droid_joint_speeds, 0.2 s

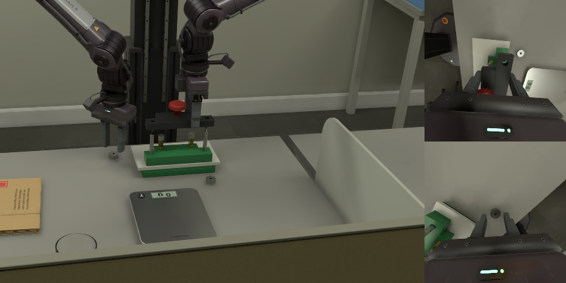R joints 67 39 -124 100 -44 -25 11, 319 -180 42, -1 0 -100, -71 -71 1, 37. L joints 72 13 -105 89 -70 -17 76, 392 8 146, -1 0 -100, 100 0 -1, 59. Torso joints 871. Base. Camera 1963 -409 917, -85 26 -46, 26 96 7

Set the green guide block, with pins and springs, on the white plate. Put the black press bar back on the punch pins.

[-0.07, -0.05, -0.01, -0.11, 0.08, 0.00, -0.05, 0.66, 0.00, 0.00, 0.00, 0.00, 0.00, 0.00, 0.00, 0.55, 0.000, 0.000, 0.000, 0.00]
